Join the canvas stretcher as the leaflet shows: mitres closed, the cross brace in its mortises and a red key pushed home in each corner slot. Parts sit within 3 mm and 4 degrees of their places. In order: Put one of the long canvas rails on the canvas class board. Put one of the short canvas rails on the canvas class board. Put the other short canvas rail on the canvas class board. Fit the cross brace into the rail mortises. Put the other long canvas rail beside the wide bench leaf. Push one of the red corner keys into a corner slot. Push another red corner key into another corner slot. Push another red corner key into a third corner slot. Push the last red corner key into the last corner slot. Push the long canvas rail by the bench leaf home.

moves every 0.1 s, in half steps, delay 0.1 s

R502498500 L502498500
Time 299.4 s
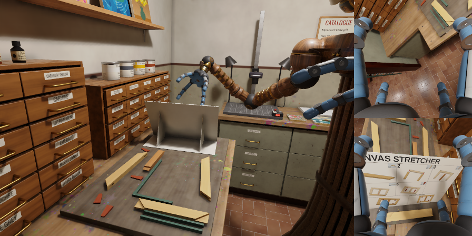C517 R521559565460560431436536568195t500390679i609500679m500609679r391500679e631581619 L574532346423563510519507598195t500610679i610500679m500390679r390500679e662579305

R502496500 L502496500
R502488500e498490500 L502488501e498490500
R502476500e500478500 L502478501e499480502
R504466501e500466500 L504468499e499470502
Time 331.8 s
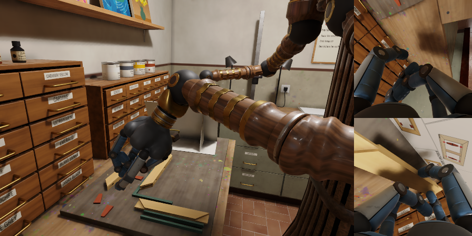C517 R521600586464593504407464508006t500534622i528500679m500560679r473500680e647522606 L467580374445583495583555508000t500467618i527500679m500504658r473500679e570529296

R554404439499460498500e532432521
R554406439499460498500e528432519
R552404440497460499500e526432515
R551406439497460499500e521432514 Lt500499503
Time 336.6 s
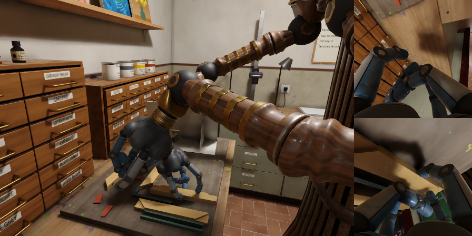C517 R508631432534593491590464475006t500534622i529500679m500560679r473500679e538525519 L467580374445583495583555508000t500467618i527500679m500504658r473500679e569529296

R499500503500504500500 Lt500498503
R496500505500504500500 Lt500498504m500510493
R490500507500504500500
R484500509
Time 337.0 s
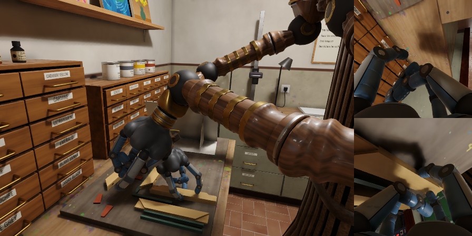C517 R508631432534593490589464473005t500534622i529500679m500560679r473501679e538526519 L467580374445583495583555508000t500467617i527500679m500504658r473500679e569529296

R478500510
R473500510 Lt500499502
R473500510
R478500510
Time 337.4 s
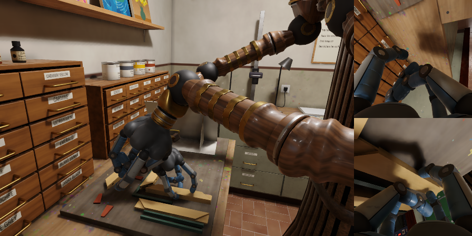C517 R503631434535593490589464472006t500534622i528501679m500560679r473502679e538526517 L467580374445583495583555508000t500467618i527500679m500504659r473500679e569529296

R486500508
R491500505 Lt500498503m500510492
R495500503e497494486 Lt500498504
R497498504
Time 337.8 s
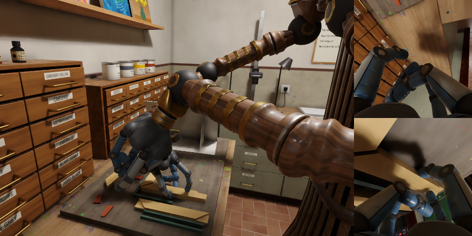C517 R498631435535593490589464472005t500534622i528501678m500560679r473502679e538525515 L467580374445583495583555508000t500467618i527500679m500504659r473500679e569529296

hold
hold
Lt500499502
hold
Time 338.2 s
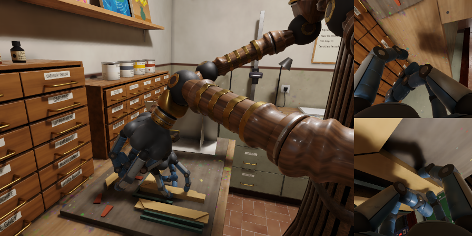C517 R498631435534593490589464472005t500534622i528501678m500560679r473501679e537524515 L467580374445583495583555508000t500467618i527500679m500504659r473500679e570529296

hold
R501500502
Lt500498503m500510492
R501500502500502500500 Lt500498504
hold
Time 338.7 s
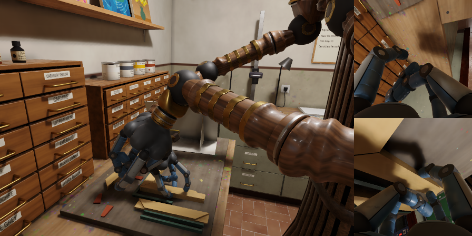C517 R497631435534593490589464472006t500534622i528501678m500560679r473501679e537524515 L467580374445583495583555508000t500467617i527500679m500505658r473500679e570529296

hold
R504500503501502502500
Lt500499502
R502500504498502501500
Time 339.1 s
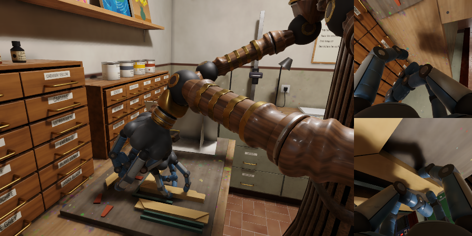C517 R498631435534594490589465470005t500534622i528501678m500560679r473502679e538524515 L467580374445583495583555508000t500467618i527500679m500504658r473500679e570529296

hold
R503500501500502500500
Lt500498503
Lt500498504
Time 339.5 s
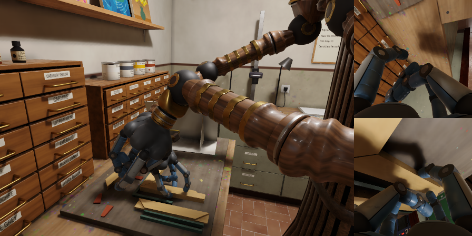C517 R497631435534593489588464470006t500534622i528501678m500560679r473502679e538525516 L467580374445583495583555508000t500467617i527500679m500505658r473500679e570529296

hold
Ri506500500r494500500
Ri508500499r492500499
Lt500499502
R503498501i505500500r494499500
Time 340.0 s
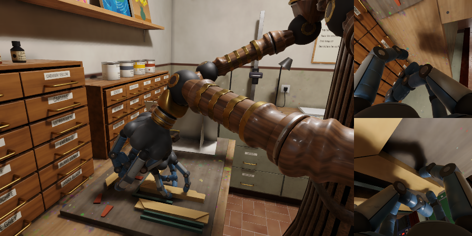C517 R497631435534593489588464469005t500534622i532501678m500560679r469502679e538525516 L467580374445583495583555508000t500467618i527500679m500504658r473500679e570529296

Ri501499501r498499500
Rr500499500
Rr501499500 Lt500498503
Ri499500501 Lt500498504
hold
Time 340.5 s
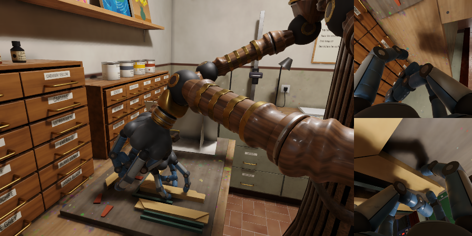C517 R497631435534593489588464469005t500534622i535500678m500560679r465501679e538525516 L467580374445583495583555508000t500467617i527500679m500505658r473500679e570529296

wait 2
Lt500499502
R504498503
hold
R504498503
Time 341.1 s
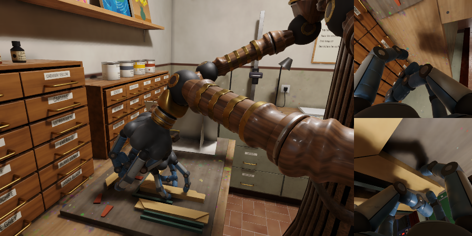C517 R497631435534593489588464469005t500534622i535500679m500560679r465500679e538525516 L467580374445583495583555508000t500467618i527500679m500504658r473500679e570529296

R504498503 Lt500498503
Lt500498504
hold
R503490501
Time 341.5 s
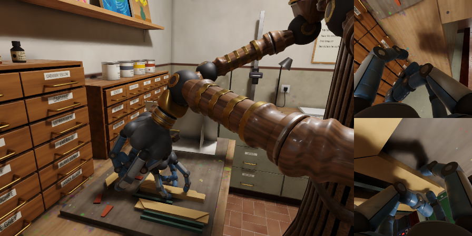C517 R497631436534593489588464469006t500534622i535500679m500560679r465500679e538525516 L467580374445583495583555508000t500467617i527500679m500504658r473500679e570529296

R503480501
R502464504 Lt500499502
R502448504
R504434507500502500500e489466522
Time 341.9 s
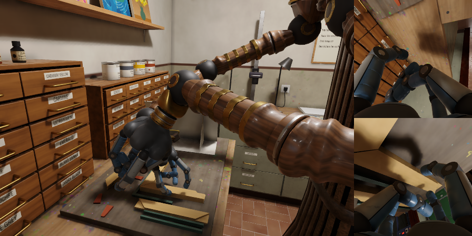C517 R497626436533594489588465469005t500534622i535500679m500560679r465500679e537523518 L467580374445583495583555508000t500467618i527500679m500504658r473500679e570529296

R508426511499508498500e491464534 L504498503
R512422530498520496500e499466562 L511506508t500498503
R520420546498534496500 L517516516499504498500t500498504
R526418565497546495500 L530530530499510498500
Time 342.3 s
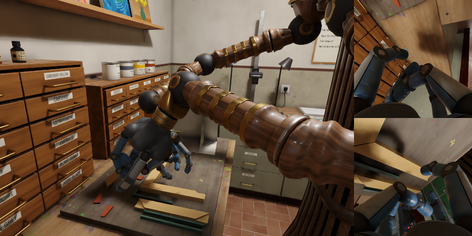C517 R499610440532593485584464460006t500534622i535500679m500560679r465500679e536516529 L468581375445584495583555508000t500467617i527500679m500504658r473500679e570529296

R531416579496554493500 L542544541501512497500
R534416584494560494500e557480631 L554558550500516496500e512520509
R536416583494560494500e566476628 L560568556500520496500t500499502e510520510
R536416583494560494500e575480619 L562574560500520496500e507524512
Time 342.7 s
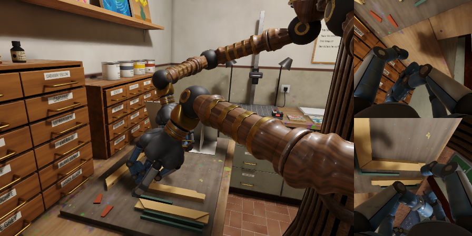C517 R505592456525592470560461430005t500534622i535500679m500560679r465500679e546511557 L477592384447585501585553498000t500467618i527500679m500504658r473500679e573533298

R535416581494560494500e583478612 L564574561499520494500
R535418581494560494500 L564574561499520494500
R536418583494560497500 L562572560501520493500t500498503
R537418582494560497500e606476591 L555564552500518496500t500498504
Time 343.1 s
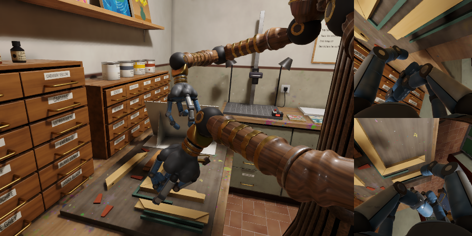C517 R512574473510590458523457413006t500534622i535500679m500560679r465500679e564505583 L490609398451587508586549485000t500467617i527500679m500505658r473500679e574539301

R537420582492560498500e606470579 L547552545500514496500
R537432585493560499500 L532542530500510496500
R537448589493560499500 L519532519501506497500
R535466595496560500500 L511522508t500499502
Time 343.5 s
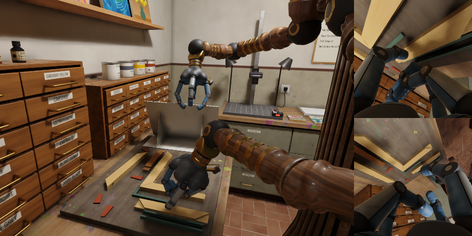C517 R519558491489588454482453414006t500534622i535500679m500560679r465500679e589500602 L499621407454588512585547477000t500467618i527500679m500504658r473500679e574543304

R535484599496560500500e634502542 L505514502500502500500
R534494602494560501500e639510530 L502506499
R535498604495560503500e639516518
R534500602497560504500e634522508 Lt500498503
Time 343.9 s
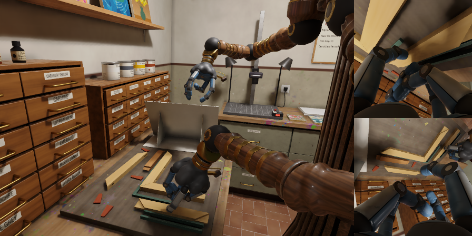C517 R525554514468586460446449433005t500534622i535500679m500560679r465500679e620500612 L499623407455588513585547476000t500467618i527500679m500505658r473500679e575544305

R536500601497560504500e625522496 Lt500498504
R533500600497558504500e617520489 L502500499
R532500598500558504500
R532500598500560504500
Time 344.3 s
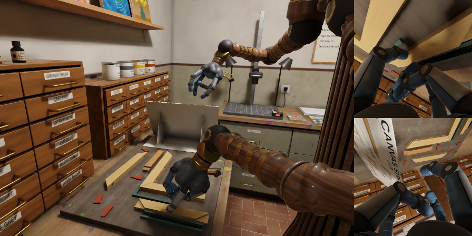C517 R531554537451584477424445465006t500534622i535500679m500560679r465500679e649505612 L500623407455588513585547476000t500467618i527500679m500504658r473500679e574544305

R531500599500562504500 Lt500499502
R525500593500560504500
R517500586502558504500
R496500573504556503500
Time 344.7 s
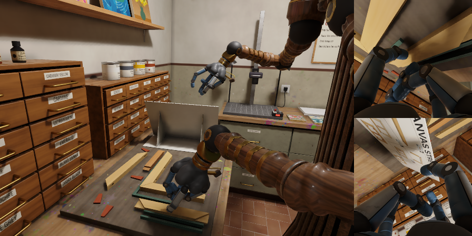C517 R537554559442582500418442502005t500534622i535500679m500560679r465500679e668513606 L500623407455588513585547476000t500467618i527500679m500504658r473500679e574544305

R475500559505556504500 Lt500498503
R460500544505552504500e419536505 Lt500498504
R455500531504546503500e406528507
R464498517504534503500e419520505
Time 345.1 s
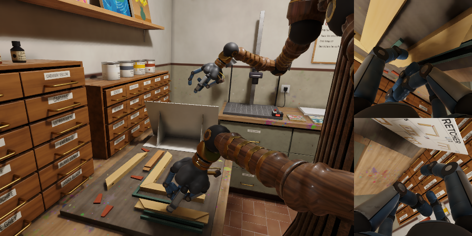C517 R531555573445580524427440533006t500534622i535500679m500560679r465500679e662522604 L499623407455588513585547476000t500467617i527500679m500504658r473500679e574545305

R480498509503522501500
R494498501503510501500 Lt500499502
R499498498
hold
